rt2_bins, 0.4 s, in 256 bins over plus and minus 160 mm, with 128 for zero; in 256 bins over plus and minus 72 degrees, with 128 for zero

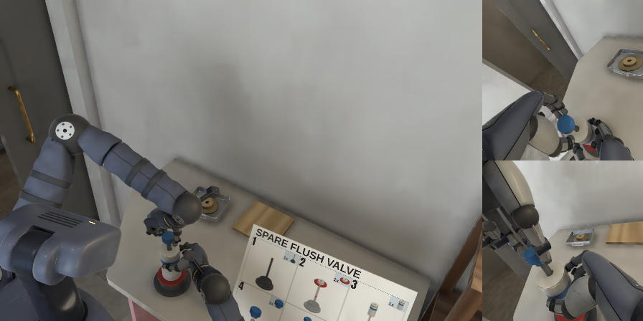R 413 84 112, -20 83 -52, 97 24 1, 32, tips 21 15 124, 15 78 125, 6 45 63, -10 43 56, -22 41 51. L 410 89 207, 0 1 -100, -19 -98 -1, 39, tips 15 -20 124, 23 -74 125, 6 -74 125, -10 -41 66, -21 -39 59. Base. Camera -128 -455 1078, 67 41 -63, 55 -84 4

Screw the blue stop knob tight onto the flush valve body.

0 128 128 128 128 128 128 211 129 136 125 129 121 125 128 128 128 128 128 128 128 128 128 128 128 128 128 128 121 215 128 122 127 128 132 128 128 132 128 128 128 128 128 128 128 128 128 128
